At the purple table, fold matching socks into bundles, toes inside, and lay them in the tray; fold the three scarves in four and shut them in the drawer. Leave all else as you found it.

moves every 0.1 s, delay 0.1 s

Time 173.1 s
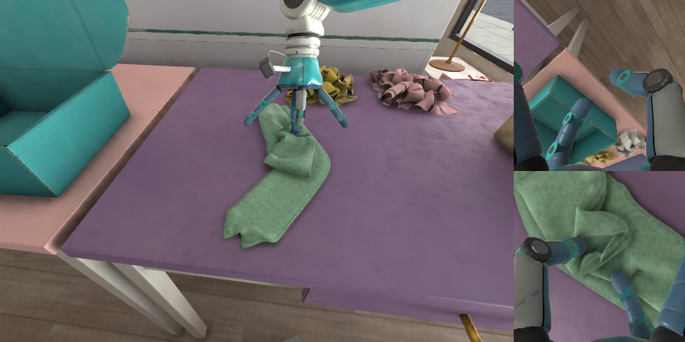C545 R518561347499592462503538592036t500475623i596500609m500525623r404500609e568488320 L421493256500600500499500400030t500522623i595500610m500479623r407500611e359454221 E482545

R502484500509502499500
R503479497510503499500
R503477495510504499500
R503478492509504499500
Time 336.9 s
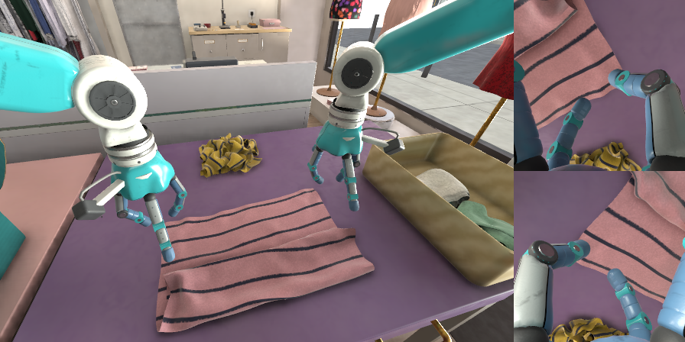C538 R537571343500600499402500482028t500479623i596500608m500520623r404500608e590480313 L456572316500600500411500454028t500520623i594500611m500479623r404500609e406487273 E485538

R496501509500483501500 L498501508500518500500
R497505508500484500500 L497505508500518500500
R497507508500484500500 L497507508500517500500
R497508508500484500500 L497509508500517501500
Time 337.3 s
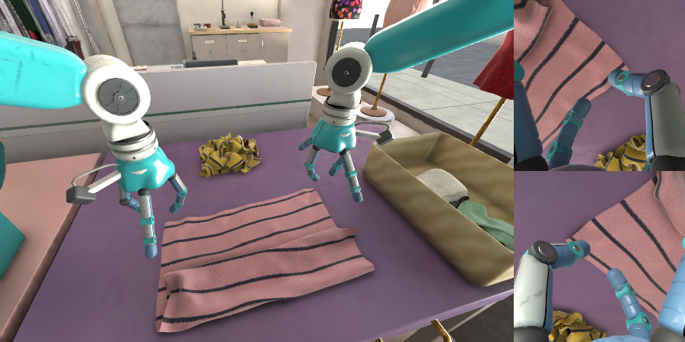C538 R535573348500600499409500458028t500479623i596500608m500520623r404500608e587482314 L455573320500600500402500481028t500520623i594500611m500479623r404500609e408488273 E485538

R497509508501485500500 L497510508500518501500
R497509508501484500500e488506501 L497509508500518500500
R496509508500484500500 L497509508500518500500
R496509508500485500500 L497509508500518500500
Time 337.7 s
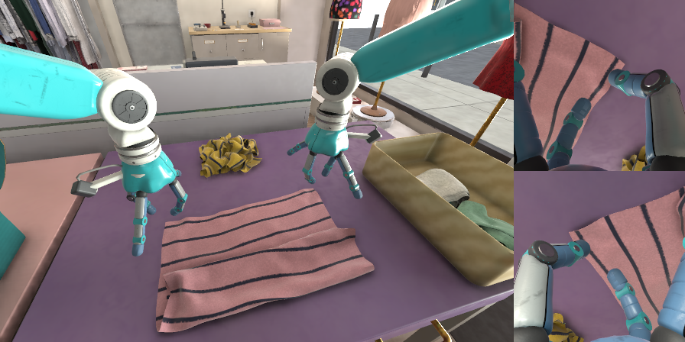C538 R533577351500600499422500437028t500479623i596500608m500520623r404500608e582485314 L453577324500600500400500508028t500520623i594500611m500479623r404500609e412491274 E485538

R497510507500484501500 L497509508500518500500
R498509508501484501500 L497509508500518500500
R497509508501484500500 L498509507500518500500
R496508507501485500500 L498508507500516500500
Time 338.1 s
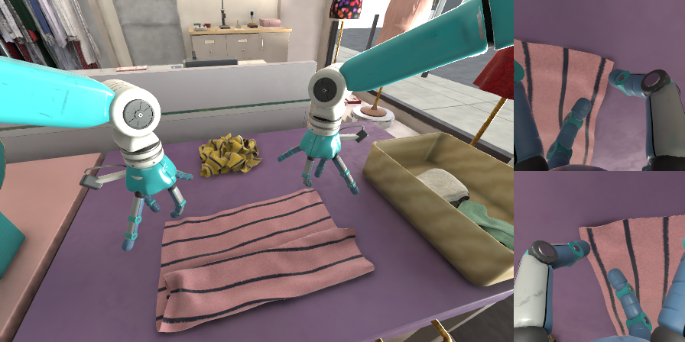C538 R532582355500600499439499420028t500479623i596500608m500520623r404500608e577490314 L452582328500600500406500534028t500520623i594500611m500479623r404500609e417495274 E485538

R498505504500491500500 L498505504501510500500
hold
hold
hold
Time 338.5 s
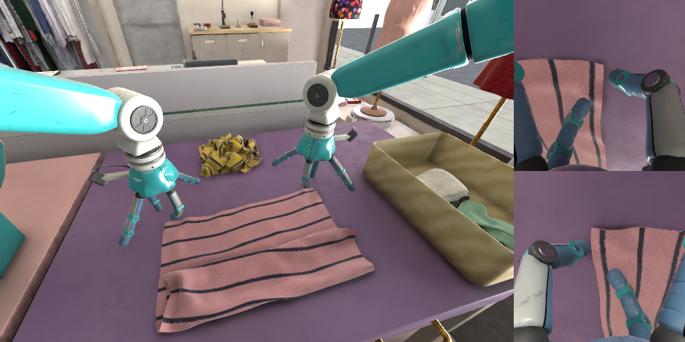C538 R531585358500600499452500412028t500479623i596500608m500520623r404500608e573493313 L451585330500600500413500549028t500520623i594500611m500479623r404500609e420497273 E485538

R502503498 L502503498
R503508497 L504508496
R503510496 L505510495
R502509497 L504509495
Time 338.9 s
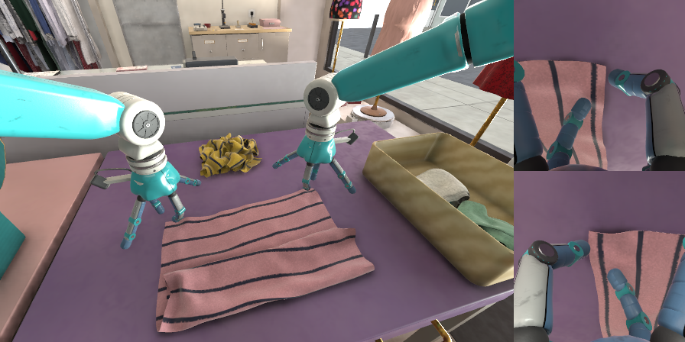C538 R532587357501600499451500413028t500479623i596500608m500520623r404500608e573494312 L452587329500600500413500549028t500520623i594500611m500479623r404500609e421498273 E485538

R502509497 L503509495
R501507498 L502507497
R500504499 L501504498
R500503499 L500503499
